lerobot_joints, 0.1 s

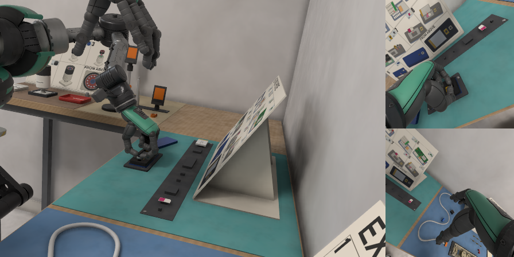R joints 117 55 -66 112 -98 100 -127, 480 -189 308, 0 0 -100, 100 0 0, 96, tips 15 -12 123, 21 106 124, 4 106 125, -13 107 122, -28 104 102. L joints 121 50 -122 130 52 -63 88, 464 114 18, 0 0 -100, -100 8 0, 0, tips 17 -35 106, 19 -54 108, 7 -44 64, -10 -43 57, -22 -42 52. Torso joints 207. Base. Camera 666 -713 359, -9 96 -27, 98 13 14
{"right_j1.pos": 116.7, "right_j2.pos": 55.2, "right_j3.pos": -66.5, "right_j4.pos": 111.6, "right_j5.pos": -98.1, "right_j6.pos": 100.4, "right_j7.pos": -126.7, "right_grip.pos": 100, "right_thumb_x.pos": 14.9, "right_thumb_y.pos": -12.0, "right_thumb_z.pos": 123.1, "right_index_x.pos": 21.1, "right_index_y.pos": 105.6, "right_index_z.pos": 124.2, "right_middle_x.pos": 3.9, "right_middle_y.pos": 106.3, "right_middle_z.pos": 125.3, "right_ring_x.pos": -12.5, "right_ring_y.pos": 106.7, "right_ring_z.pos": 121.6, "right_little_x.pos": -28.1, "right_little_y.pos": 104.4, "right_little_z.pos": 102.2, "left_j1.pos": 121.4, "left_j2.pos": 50.4, "left_j3.pos": -121.6, "left_j4.pos": 130.1, "left_j5.pos": 51.7, "left_j6.pos": -63.0, "left_j7.pos": 87.7, "left_grip.pos": 0, "left_thumb_x.pos": 17.2, "left_thumb_y.pos": -35.0, "left_thumb_z.pos": 106.0, "left_index_x.pos": 19.1, "left_index_y.pos": -54.1, "left_index_z.pos": 107.9, "left_middle_x.pos": 6.7, "left_middle_y.pos": -44.3, "left_middle_z.pos": 64.3, "left_ring_x.pos": -10.4, "left_ring_y.pos": -42.7, "left_ring_z.pos": 57.0, "left_little_x.pos": -21.9, "left_little_y.pos": -41.6, "left_little_z.pos": 51.9, "t1.pos": 207.2, "forward.pos": 0.0, "left.pos": 0.0, "turn_left.pos": 0.0}

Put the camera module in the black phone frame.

{"right_j1.pos": 116.7, "right_j2.pos": 55.2, "right_j3.pos": -66.5, "right_j4.pos": 111.6, "right_j5.pos": -98.1, "right_j6.pos": 100.4, "right_j7.pos": -126.7, "right_grip.pos": 100, "right_thumb_x.pos": 14.9, "right_thumb_y.pos": -12.0, "right_thumb_z.pos": 123.1, "right_index_x.pos": 21.1, "right_index_y.pos": 105.6, "right_index_z.pos": 124.3, "right_middle_x.pos": 3.9, "right_middle_y.pos": 106.3, "right_middle_z.pos": 125.3, "right_ring_x.pos": -12.6, "right_ring_y.pos": 106.7, "right_ring_z.pos": 121.6, "right_little_x.pos": -28.2, "right_little_y.pos": 104.3, "right_little_z.pos": 102.2, "left_j1.pos": 120.8, "left_j2.pos": 50.1, "left_j3.pos": -121.7, "left_j4.pos": 129.5, "left_j5.pos": 51.1, "left_j6.pos": -62.6, "left_j7.pos": 87.9, "left_grip.pos": 1, "left_thumb_x.pos": 17.6, "left_thumb_y.pos": -38.4, "left_thumb_z.pos": 104.0, "left_index_x.pos": 19.0, "left_index_y.pos": -49.9, "left_index_z.pos": 106.0, "left_middle_x.pos": 6.6, "left_middle_y.pos": -44.3, "left_middle_z.pos": 64.2, "left_ring_x.pos": -10.1, "left_ring_y.pos": -42.1, "left_ring_z.pos": 57.2, "left_little_x.pos": -21.4, "left_little_y.pos": -41.2, "left_little_z.pos": 52.5, "t1.pos": 207.2, "forward.pos": 0.1, "left.pos": 0.0, "turn_left.pos": 0.0}
